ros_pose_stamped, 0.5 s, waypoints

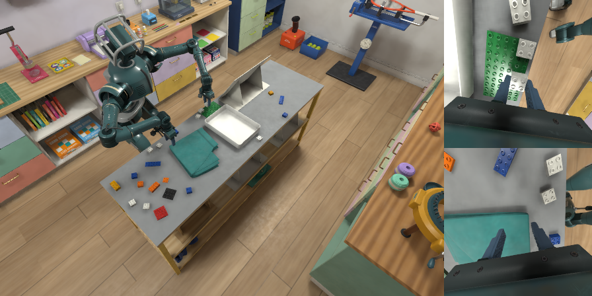R 387 -257 905, 2 1 -100, -90 43 -1, 54. L 469 199 849, 0 0 -100, -90 43 1, 30. Base. Camera 978 -1088 2114, -18 58 -80, 95 30 1
right_pose: {position: {x: 0.3869, y: -0.2565, z: 0.9049}, orientation: {x: -0.534, y: 0.846, z: 0.000, w: 0.012}}
right_gripper: {position: 0.0545}
left_pose: {position: {x: 0.4685, y: 0.1987, z: 0.8490}, orientation: {x: 0.534, y: -0.846, z: -0.003, w: 0.001}}
left_gripper: {position: 0.0304}
base: {forward: 0.0000, left: 0.0000, turn_left: 0.000}

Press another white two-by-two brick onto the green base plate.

right_pose: {position: {x: 0.3870, y: -0.2566, z: 0.9049}, orientation: {x: -0.534, y: 0.846, z: 0.000, w: 0.012}}
left_pose: {position: {x: 0.4683, y: 0.1987, z: 0.8347}, orientation: {x: 0.534, y: -0.846, z: -0.003, w: 0.000}}
left_gripper: {position: 0.0220}
